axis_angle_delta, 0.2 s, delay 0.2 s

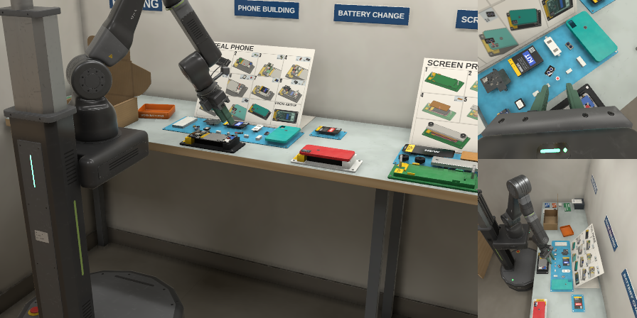R 392 -294 65, 42 -33 -85, -53 -85 7, 35. Camera -1311 -1083 646, 85 37 -36, 40 -92 0

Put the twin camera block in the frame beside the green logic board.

position: 3.9 -4.1 0.1; rotation: -0.59 0.25 -0.77 18.8
